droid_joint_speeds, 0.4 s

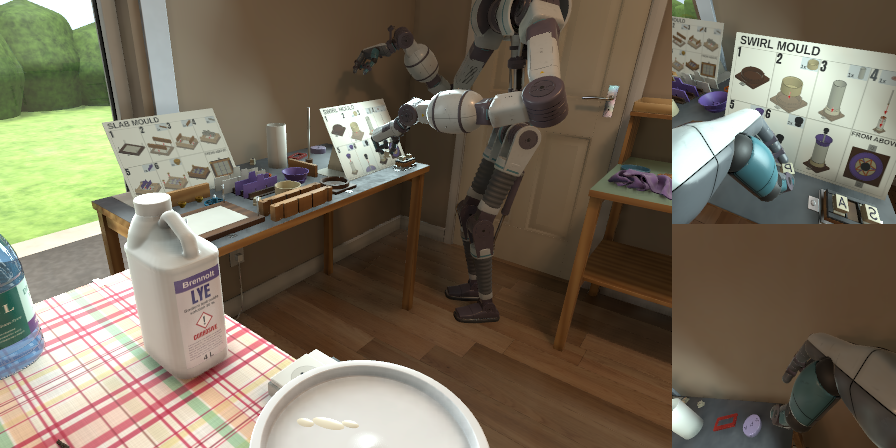R joints 15 33 4 135 22 -86 79, 598 -307 1132, 49 47 -73, 69 -72 1, 25, tips 22 26 153, 22 89 155, 9 54 93. L joints 20 58 -40 114 62 -40 39, 507 179 859, -19 -54 -82, -98 18 10, 6, tips 21 -39 153, 24 -76 155, 9 -55 79. Torso joints 566. Base. Camera 709 1972 1304, 0 -92 -40, -100 0 1

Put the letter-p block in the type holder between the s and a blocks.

[0.00, 0.00, 0.00, 0.00, 0.00, 0.00, 0.00, 0.79, 0.000, 0.000, 0.000, 0.000, 0.000, 0.000, 0.000, 0.000, 0.000, 0.09, 0.01, -0.12, -0.07, 0.87, 0.01, -1.13, 1.00, 0.000, 0.000, 0.000, 0.000, 0.000, 0.000, 0.000, 0.000, 0.000, 0.000, 0.000, 0.000, 0.000]
